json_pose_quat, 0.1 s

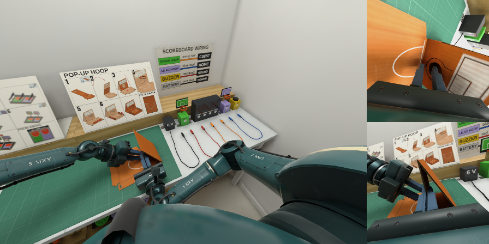R 447 30 77, 99 17 0, 17 -99 1, 2. L 487 55 43, 12 -70 -70, 13 -69 71, 20. Base. Camera 107 -30 546, 70 -26 -66, -34 -94 0
{"right": {"position": [0.447, 0.030, 0.077], "rotation": [0.057, -0.705, -0.061, -0.705], "gripper": 0.002}, "left": {"position": [0.487, 0.055, 0.043], "rotation": [0.384, 0.919, 0.084, 0.032], "gripper": 0.020}, "base": [0.000, 0.000, 0.000]}

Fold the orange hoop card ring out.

{"right": {"position": [0.449, 0.031, 0.072], "rotation": [0.052, -0.705, -0.061, -0.704], "gripper": 0.001}, "left": {"position": [0.489, 0.048, 0.034], "rotation": [0.385, 0.919, 0.084, 0.032]}}
